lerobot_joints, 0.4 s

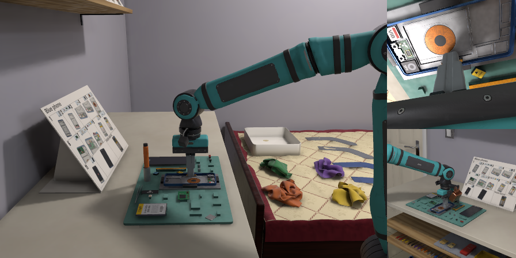R joints 16 3 111 0 67 69, 633 -168 833, 0 0 -100, 100 8 0, 0. Base. Camera 538 821 1274, 8 -95 -29, -100 -8 -1
{"j1.pos": 16.3, "j2.pos": 2.5, "j3.pos": 110.6, "j4.pos": -0.1, "j5.pos": 66.9, "j6.pos": 68.9, "grip.pos": 0, "forward.pos": 0.0, "left.pos": 0.0, "turn_left.pos": 0.0}

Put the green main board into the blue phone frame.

{"j1.pos": 13.4, "j2.pos": 1.5, "j3.pos": 110.1, "j4.pos": 0.1, "j5.pos": 68.4, "j6.pos": 71.6, "grip.pos": 36, "forward.pos": 0.0, "left.pos": 0.1, "turn_left.pos": 0.0}
